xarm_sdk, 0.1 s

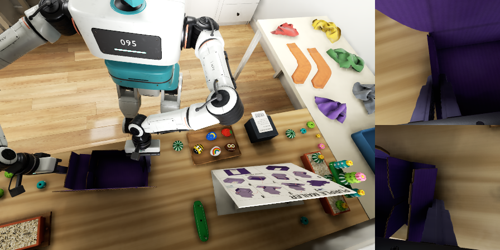R 500 -247 33, -3 30 -95, 9 -95 -30, 0. L 467 60 31, 42 5 -91, 11 -99 -1, 10. Base. Camera 589 163 819, -41 8 -91, -5 99 11
right.set_servo_cartesian([500.2, -246.7, 32.8, -162.7, 0.2, 5.7])
right.set_gripper_position(0)
left.set_servo_cartesian([467.0, 59.6, 30.7, -179.6, -24.9, 5.9])
left.set_gripper_position(69)
base.move(0.0, 0.0, 0.0)

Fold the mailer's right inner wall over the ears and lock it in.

right.set_servo_cartesian([496.6, -220.1, 51.3, -159.2, 0.1, 6.3])
left.set_servo_cartesian([467.2, 54.7, 31.1, -180.1, -24.9, 5.9])
left.set_gripper_position(63)
base.move(-0.1, 0.1, 0.0)
